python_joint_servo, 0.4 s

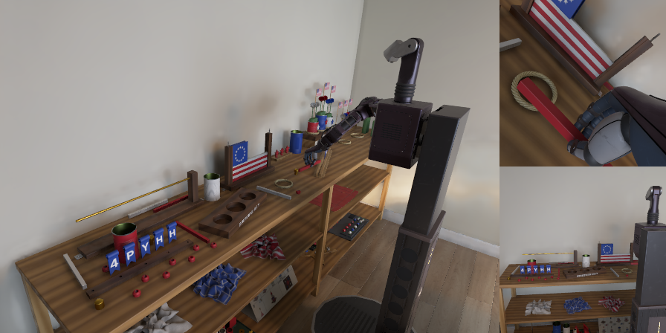R joints 86 50 -119 120 26 -60 94, 471 -147 113, 3 0 -100, 100 7 3, 7, tips 13 29 104, 18 49 105, 4 48 105, -11 46 102, -24 46 92. Torso joints 770. Base. Camera -255 1241 701, 58 -72 -37, -77 -64 3
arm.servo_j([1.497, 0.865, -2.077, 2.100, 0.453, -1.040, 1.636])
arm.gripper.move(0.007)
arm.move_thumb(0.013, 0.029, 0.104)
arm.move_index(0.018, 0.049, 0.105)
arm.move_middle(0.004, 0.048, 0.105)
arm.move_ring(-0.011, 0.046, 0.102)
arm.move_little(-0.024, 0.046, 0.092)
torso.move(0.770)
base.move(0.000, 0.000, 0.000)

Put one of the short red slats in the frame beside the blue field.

arm.servo_j([1.663, 0.728, -2.005, 2.039, 0.694, -1.086, 1.562])
arm.gripper.move(0.000)
arm.move_thumb(0.013, 0.043, 0.098)
arm.move_index(0.017, 0.039, 0.102)
arm.move_middle(0.003, 0.045, 0.103)
arm.move_ring(-0.011, 0.044, 0.101)
